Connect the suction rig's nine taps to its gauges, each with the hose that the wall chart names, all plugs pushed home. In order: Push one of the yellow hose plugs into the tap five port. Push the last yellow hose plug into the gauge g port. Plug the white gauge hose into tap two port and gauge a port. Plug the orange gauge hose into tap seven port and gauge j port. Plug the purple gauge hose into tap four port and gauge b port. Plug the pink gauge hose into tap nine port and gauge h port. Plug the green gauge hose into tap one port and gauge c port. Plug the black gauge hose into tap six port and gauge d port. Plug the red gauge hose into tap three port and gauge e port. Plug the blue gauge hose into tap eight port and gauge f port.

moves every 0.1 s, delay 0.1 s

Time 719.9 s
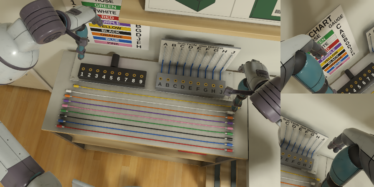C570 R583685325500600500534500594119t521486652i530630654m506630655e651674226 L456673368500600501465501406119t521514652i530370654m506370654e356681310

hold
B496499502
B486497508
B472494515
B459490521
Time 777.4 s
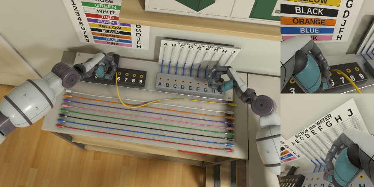C570 R571738357409539514516500599000t523550632i529566635m509555585e633726211 L469749373568573489484500401000t524452634i528437636m509444578e359695263

L493504504498499484500
L494505504498499484500e494533492
L493505505498500484500
L493505505497500484500
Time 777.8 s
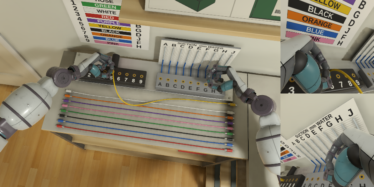C570 R571738357409539515516500599000t523550632i529566635m509555585e633725211 L467749375582556487484501401000t524452634i528437636m509444578e356709260

L494506504497500484500
L495506504498500485500
L496506503499499490500
hold
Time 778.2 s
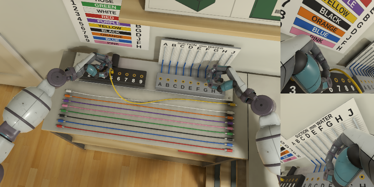C570 R571738357409539514516500599000t523550632i529566635m509555585e633725211 L465749377591539486485500401000t524452634i528437636m509444578e357722258

hold
hold
L501504500
hold
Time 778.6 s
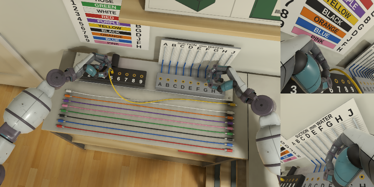C570 R571738357409539514516500599000t523550632i529566635m509555585e633725211 L465749377592538486485500401000t524452634i528437636m509444578e357723258

hold
L501505500
L501507500
L501508500e502508499
L500508500e502510499
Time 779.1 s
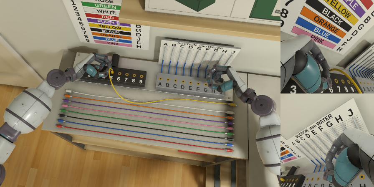C570 R571738357409539514516500599000t523550632i529566635m509555585e633725211 L465749377592538486485500401000t524452634i528437636m509444578e357724258

hold
hold
hold
hold
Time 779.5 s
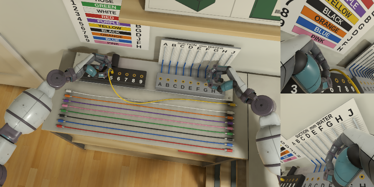C570 R571738357409539514516500599000t523550632i529566635m509555585e633725211 L465749376592538486485500401000t524452634i528437636m509444578e357725258

hold
L501509500
L501512500
L502514500
L501514500
L501514501
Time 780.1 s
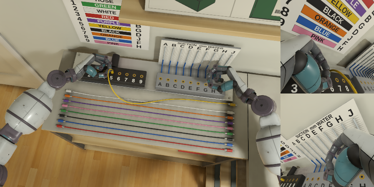C570 R571738357409539515516500599000t523550632i529566635m509555585e633725211 L465751376592537487485501401000t524452634i528437636m509444578e358726257

L501511501
L501512500
L501513500
L501513500
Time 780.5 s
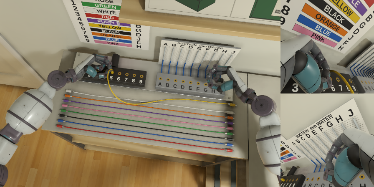C570 R571738357409539514516500599000t523550632i529566635m509555585e633725211 L465751377592537487485501401000t524452634i528437636m509444578e358727257

L501514500
hold
L502513500
hold
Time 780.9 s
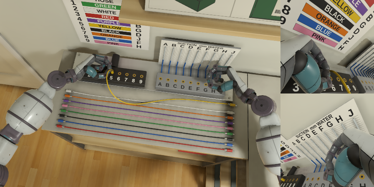C570 R571738357409539514516500599000t523550632i529566635m509555585e633725211 L465752377592537487485501401000t524452634i528437636m509444578e358727257

hold
L502508500
L502504500
L502502500
L501500500
hold
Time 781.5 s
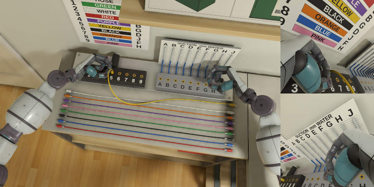C570 R571738357409539514516500599000t523550632i529566635m509555585e633725211 L465750377592538486485500401000t524452634i528437636m509444578e358726258

hold
hold
hold
L500500500
hold
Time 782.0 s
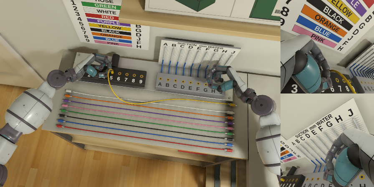C570 R571738357409539514516500599000t523550632i529566635m509555585e633725211 L465750377592538486485500401000t524452634i528437636m509444578e357725257

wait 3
Lt504478487i505520485m500500501
Lt503486491i503511490m500501504
Lt501499497i500496497m500501510
Lt501506499i499488499m500499510
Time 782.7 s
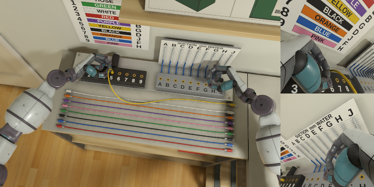C570 R571738357409539514516500599000t523550632i529566635m509555585e633725211 L465750377592538486485500401000t524452634i528437636m509445581e357725257

Lt501507500i499488500m500499506
Lt500507501m499499504
Li499497501m499501504
Lt500501500m500501504
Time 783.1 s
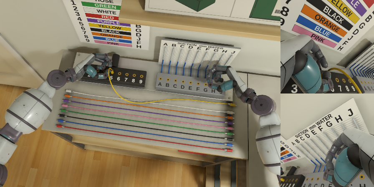C570 R571738357409539514516500599000t523550632i529566635m509555585e633725211 L465750377592538486485500401004t524458633i527424635m508444590e357726257

L500499500i500501500m500501502
L498496501i500501500
L497491500t500499500
L497485499500501501500
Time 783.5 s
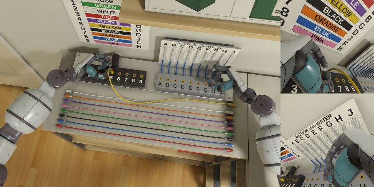C570 R571738358409539514516500599000t523550632i529566635m509555585e633725211 L465749377592538486485500401004t524459633i527425635m508446593e357725257

L499480497
L505476495500500502500
L510477493500500502500
L514481492e497482502
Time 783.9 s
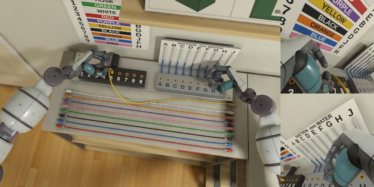C570 R571738358409539514516500599000t523550632i529566635m509555585e633725211 L466740375591539486485500401003t524458633i526425635m508446593e355718258

L513489493500500501500e498486502
L507495496
L502499499
hold
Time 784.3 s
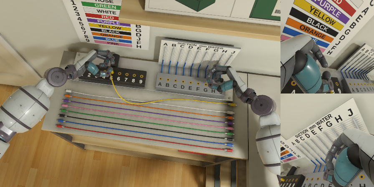C570 R571738357409539514516500599000t523550632i529566635m509555585e633726211 L470736372590541486485500401003t524458633i526425635m508446593e354715258

hold
hold
R503493500498501495500
R506486499496502490500t501499500i500501500m500500502
R508483497495504486500t501494500i500506500m500500505
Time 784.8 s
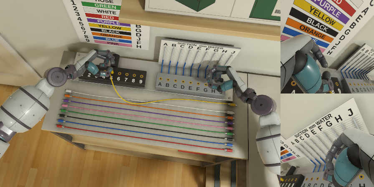C570 R572736358411543514517502599000t523550632i529567635m509555585e635720211 L470736373590541486484500401003t524458633i526425635m508446593e355715258

R508487497494505484500t501489501i499511501m500500507
R509487497493505484500t500490500i498510500m500500506
R509489497493504484500i498506500e503463501
R510490496493504484500t500498500
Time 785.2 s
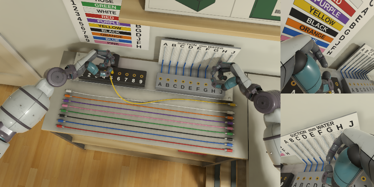C570 R576732356424563515524507597005t523540633i527577636m509554592e637704211 L470736372590540486484500401003t524458633i526425635m508446593e354715258

R510491494493505483500i499500500
R511493493493505483500i500499500
R511494493493504483500
R512496493493504483500t501501501i500499500
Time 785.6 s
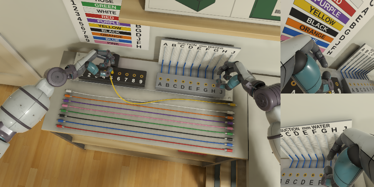C570 R581729354440579513532510594006t523539633i526578636m509554593e637696211 L470736372590540486484500401003t524458633i526425635m508446593e355715258

R512498492493504484500
R513500490493504484500
R513502489493504483500e496482504
R513504489493504483500e495482505
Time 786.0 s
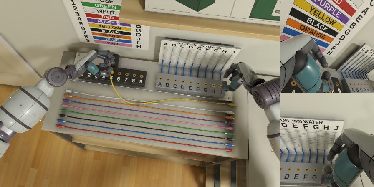C570 R589729349463593506542511590005t524540634i526577636m509554593e636686213 L470736373590540486484500401003t524458633i526425635m508446593e354715258

R513506489493504484500
R513509489493504484500
R512512489493505483500
R511516489492505483500
